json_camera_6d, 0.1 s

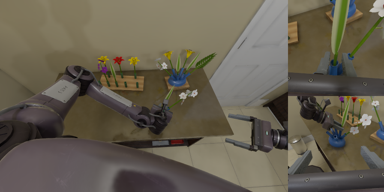R 372 136 506, -83 -14 55, 45 -74 49, 110. L 113 62 700, 26 -30 92, 90 41 -12, 26. Base. Camera 745, 0 -55 -83
{"right": {"position": [0.372, 0.136, 0.506], "rotation": [-0.335, -0.653, -0.679, 0.453, -0.744, 0.492], "gripper": 0.110}, "left": {"position": [0.113, 0.062, 0.700], "rotation": [0.344, -0.861, -0.374, 0.903, 0.413, -0.119], "gripper": 0.026}, "base": [0.000, 0.000, 0.000]}

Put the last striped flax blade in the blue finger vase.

{"right": {"position": [0.372, 0.136, 0.505], "rotation": [-0.336, -0.653, -0.678, 0.453, -0.744, 0.492], "gripper": 0.110}, "left": {"position": [0.112, 0.063, 0.696], "rotation": [0.343, -0.861, -0.375, 0.903, 0.412, -0.121], "gripper": 0.026}, "base": [0.000, 0.000, 0.000]}
